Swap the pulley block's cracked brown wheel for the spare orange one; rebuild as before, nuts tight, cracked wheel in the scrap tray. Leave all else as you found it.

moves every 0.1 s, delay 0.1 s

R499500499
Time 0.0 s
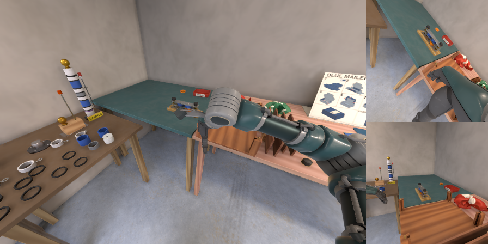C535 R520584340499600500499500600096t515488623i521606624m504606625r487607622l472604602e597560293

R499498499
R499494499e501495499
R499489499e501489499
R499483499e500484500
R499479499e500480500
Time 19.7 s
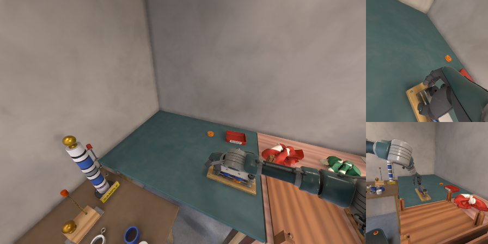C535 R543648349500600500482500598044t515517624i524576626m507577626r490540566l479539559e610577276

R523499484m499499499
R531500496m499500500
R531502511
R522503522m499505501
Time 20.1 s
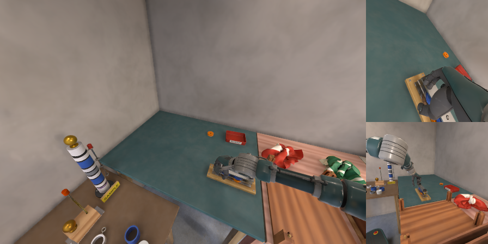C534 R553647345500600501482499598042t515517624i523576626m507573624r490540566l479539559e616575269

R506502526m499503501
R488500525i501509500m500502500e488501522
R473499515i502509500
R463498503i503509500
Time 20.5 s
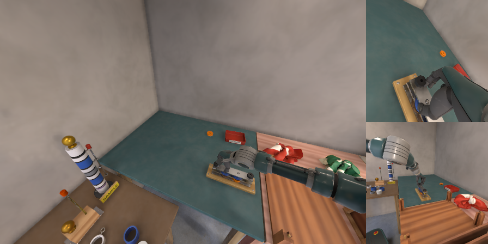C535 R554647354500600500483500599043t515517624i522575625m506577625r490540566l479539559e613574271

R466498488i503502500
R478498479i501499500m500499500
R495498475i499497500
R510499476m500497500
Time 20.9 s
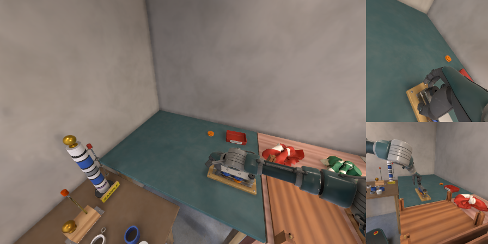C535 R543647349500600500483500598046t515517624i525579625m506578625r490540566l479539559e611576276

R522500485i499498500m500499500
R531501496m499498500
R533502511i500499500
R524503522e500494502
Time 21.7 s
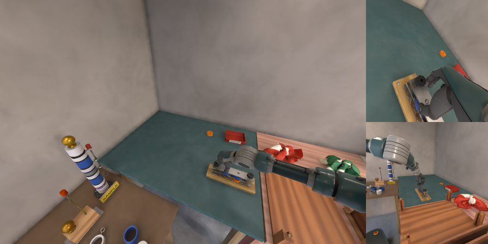C535 R554647354500600500483500599043t515517624i522574625m506576626r490540566l479539559e613574271

Ri502503501
Ri501501500
Ri500498500
Ri499496500
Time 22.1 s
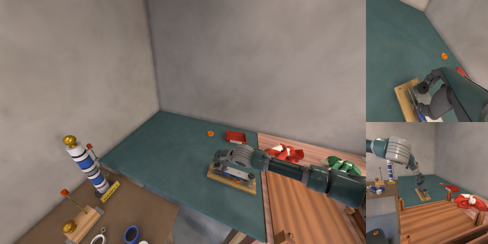C534 R552647355500600500483500598046t515517624i525580626m506576625r490540566l479539559e612574274

R500500500i499496500
R501500500i499495499
Ri499496499
Ri499496499
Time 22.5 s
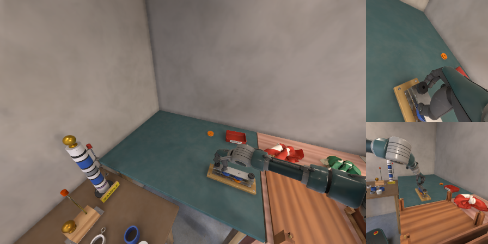C535 R553647355500600500483500598045t515517624i524578626m506576625r490540566l479539559e612574274

Ri499496500
hold
R496499498i499496500
R484499495i499495499
R472500491i500495499
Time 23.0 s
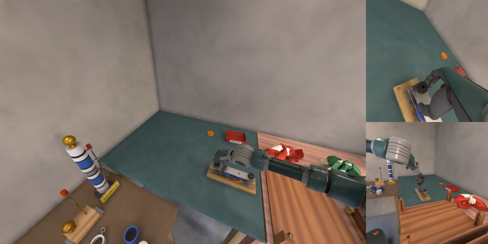C535 R552647355500600500483500599045t515517624i523577626m506576625r490540566l479539559e612574274

R472500483
R483499476i501498500
R501499473i501502500m500495499
R516499478i500503501
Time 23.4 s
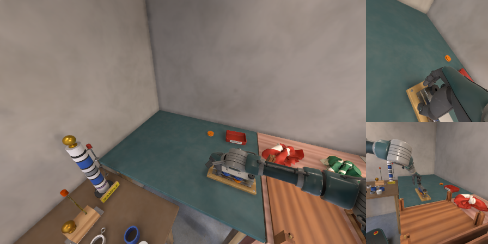C535 R544647348500600500482500598044t515517624i523573625m507580626r490540566l479539559e611576275

R528500490m499494499
R535500503e511489483
R531503517
R515503524i500501500m498503501
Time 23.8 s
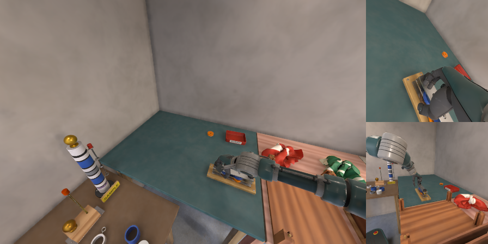C534 R555646346500600500482500598041t515517624i523573625m507573624r490540566l479539559e616574268

R496501526i501506500m500503500
R483500521i501507500
R484499511m501502500
Ri502503500
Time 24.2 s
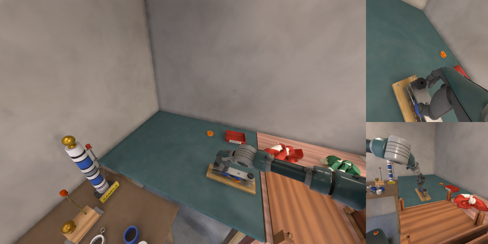C535 R553647355500600500483500599045t515517624i523578625m506576625r490540566l479539559e613574272

hold
Ri501499500
hold
R499499500i500497500
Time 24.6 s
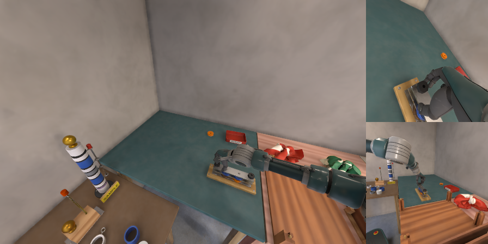C535 R553647355500600500483500598046t515517624i525580625m507576625r490540566l479539559e612574274

Ri499497500
R498499499i499496500
Ri499496500
hold
Ri499496500
Ri499495500
R491499497
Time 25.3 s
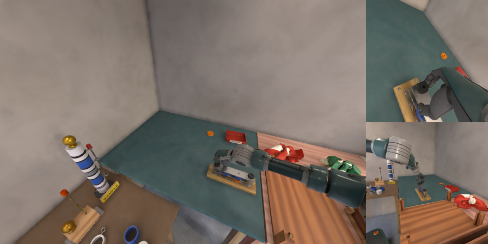C535 R553647355500600500483500598045t515517624i524578626m507577625r490540566l479539559e612574274

R477498494i500496499
R480498497t501501500i500498499
R497499505t501506500i500497499m500497500r500501499
R508499509500514500500t501512499i500496500m500493499r500500497l501501498
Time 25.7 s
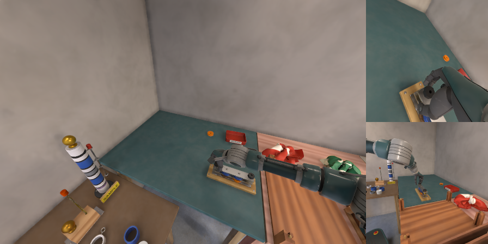C535 R547646355500600500483500598044t515517624i523575625m507577625r490540566l479539559e610576276

R506499505500535500500t501517497i499493499m499491498e489516510
R500500501500550499500t501515497i499492499m499492498r500500497l501500497e480521520
R498499500501556499500t499493501i500502500m500502501r500500502l500500502
R498498501501556499500t500490502i501504501r500500502l500500502
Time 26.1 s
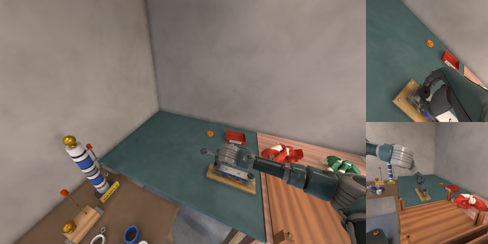C534 R549647357500600499534501594025t515529623i523569624m506568623r490540563l479539557e606580281

R499499500500556499500t501492502i501503501m501503502r500500503e463512532
R499499499500556499500t501498501i501497501m500496501l500500501
R499498499500556498500t500501500m500495500e460511527
R499499498499542499500i500495500m500495500
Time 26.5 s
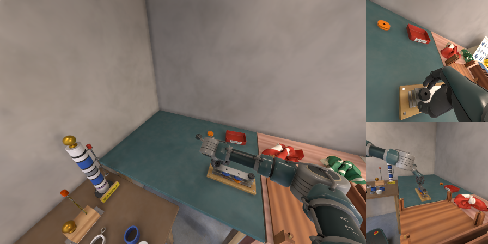C535 R549647357499600500591501541035t515520625i524571626m506570626r490540566l479539559e592587293

R499499499500520499500t500501500i500494500m500494500
R500499498t500501500i500494500
Ri500494500m500494500
Rm500500499
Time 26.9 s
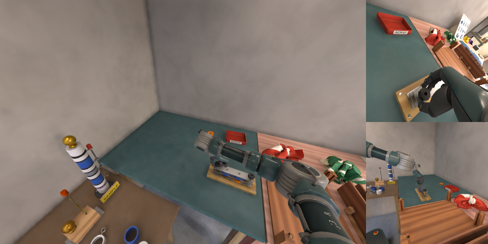C535 R550646357500600500599500514028t515522625i524565626m506564626r490540566l479539560e584589297

R498499499t500507499i499496499m500497499r500500499l500500499
R498498499t501513497i499494497m500495497r500500497l500500497
R498497499t501516496i498492497m499492497e500493503
R499497499500486500500r500500497e510485499
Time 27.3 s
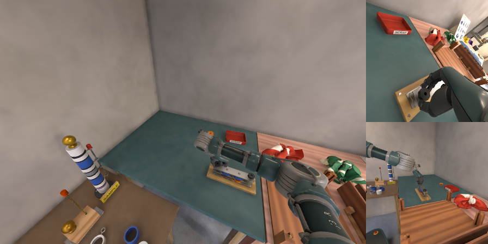C535 R549646357500600500599500515024t515524624i524564626m507563625r490540565l479539558e584589297

R499496499500464500500t501515496i498490497m499491496r500500497l501501498
R499497499500449501500l501501498
R499497499500444501500r500500497l501501498
R499497498501443501500m500492497r500500497l500500498
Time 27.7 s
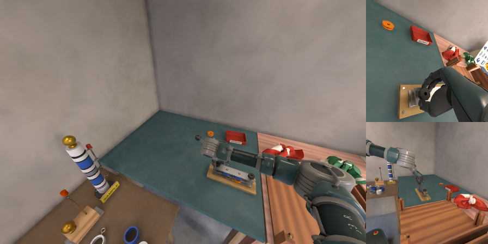C535 R549646357500600499578501563023t516525624i524564626m506563625r491540561l479540555e593584293

R498497498501442501500
R498497498500445500500t499515496r500501497l500500498e530483470
R498497498500449500500
R498498497500453501500
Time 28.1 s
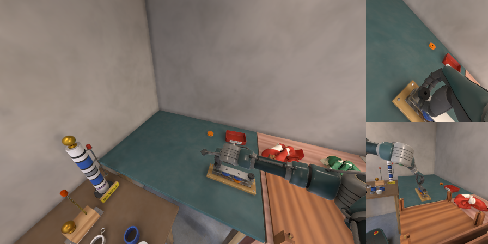C535 R549646357501600499509501600023t516526624i524565626m506564625r491540558l479540553e606578280

R499498497500459502500t500514497m500491496r499501499l500501499
R499498497500464501500
R499498497500467501500
R499498497499468501500t501513497m500489496r500501499l500501499
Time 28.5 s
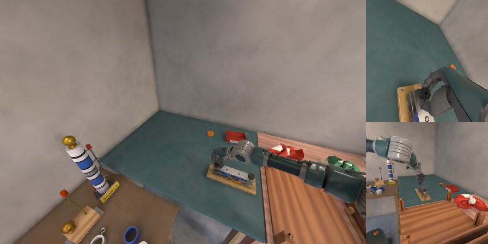C535 R549646357501600500453500588023t514526624i524565626m506565626r490541557l478541552e611573275

R500498498499468501500
R499498498500468501500
R499498497500471501500
R499497497500482501500e495513504
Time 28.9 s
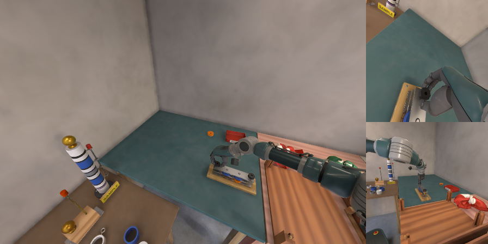C535 R549646357501600501419500559023t514526624i524564626m506565626r490542556l478542551e610574276

R499496497
hold
R500496498
R500496498
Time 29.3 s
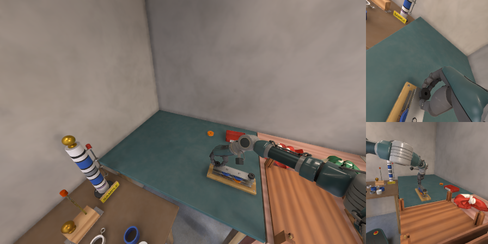C535 R549646357500600501413500550023t514526624i524564626m506565626r490542556l478542551e609576277

hold
Rt502509498i499493498m500492497r500501500
R500498498t501503499i500498499m500498499r500501500
R500499498t500499500i500501500m500501500r500499500
R499500498t500498500i500501500m500501500r500499500
R499501498499503500500t500497500i499502500m500501500
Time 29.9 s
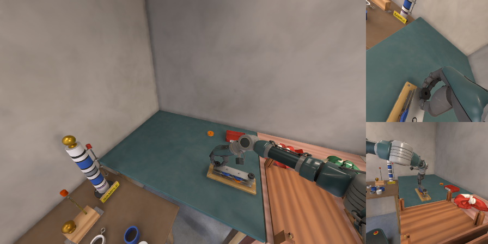C535 R549646357500600501413499550026t514525624i525566626m506567626r490542556l478542551e609577277

R500502499499515499500t500497500i500502500m500501500
R500501499499527499500t500494500i500508500m500507499r500500502l500499501
R500500499500533499500t501496500i500509499m500507498r500500504l500498504
R499500499500534500500t501498500i499507499m500506498r500499503l501497504e504502493
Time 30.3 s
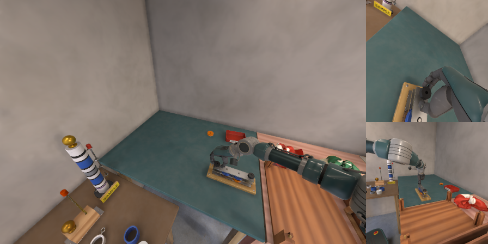C535 R549646357501600500429501570035t514521624i524571626m506572626r490542557l478542552e610575276

R498499499500534500500i499501500m500501500r500499506l501498505
R499499499500534500500l500500503
R499499500501536499500r500500504l500500503
R499499500501542499500m500499500
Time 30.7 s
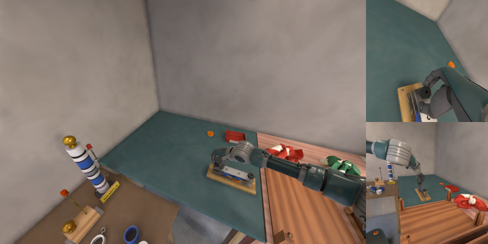C535 R549646357500600499470501595039t515520624i523574626m506574625r490540563l478539557e611577275

R499499501501548499500r500500502l500500502
R499499501500553500500e477514525
R499499500500556500500
R499499500500557499500l501500501
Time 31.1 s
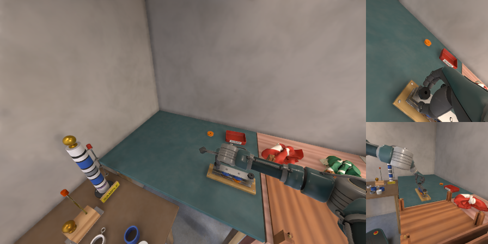C535 R549647357499600500539501592038t515520624i523574626m506574625r490541565l478539559e605583281

R499500499500558498500t500502500i500497500m500497500e461516532
R499500499499558499500t500504500i500494500m500495500
R499499498499554499500m500495500e461510526
R498499497499534499500t500504500i500494500m500495500
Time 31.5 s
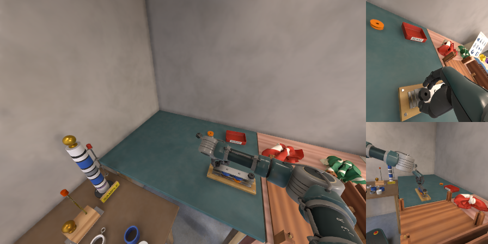C535 R550646357499600501594500534033t515522624i523570626m506570625r490541566l479539560e590589293

R499498499499513499500t500504500i500494500m500495500
Ri500494500m500495500
Rt500499500i500499500m500495500
Rm500497500
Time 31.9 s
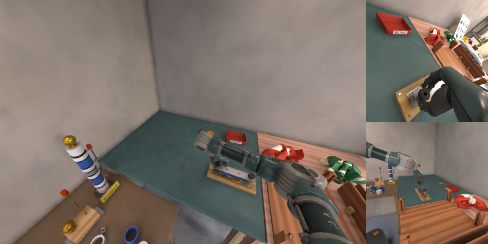C535 R550646357500600500599500514026t515524624i524565626m506565626r490541566l479539560e584590297

Rt501507499i500495499m500497499l500500499
R498498499t501514497i499491497m500495497r500500497l500500497
R498497499500496500500t501514497i499492498
R499497499501477500500t501514497i499492498m500494498
R499497499501456501500t501514497i499491498m499493498r500500497l501500498e532484483
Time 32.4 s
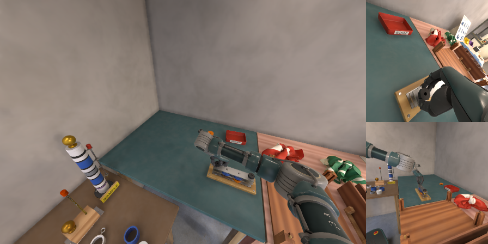C535 R549646357500600499598500520024t515526624i524564626m507565625r490540563l479539557e584590297

R499497498500446501500t501516496i498490497m499492497l501501498
R499498498500444500500t501518495m499491496r500500497l501501498
R499498498500443500500t500517495i498489496r499500497l500500498
R499498498500443501500l500500498e534482468
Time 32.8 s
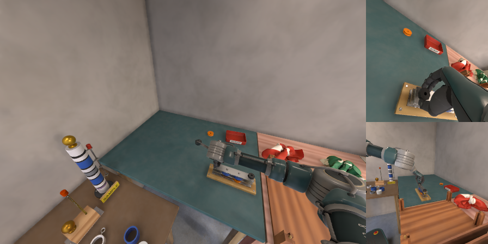C535 R549646357501600500557500582023t516526624i524564626m506564625r491540560l479540555e598584288

R499499498500446501500r500501497l500500498
R499500497500450501500
R499500497500456501500i498489497r500501498l500501498
R500500497500462501500
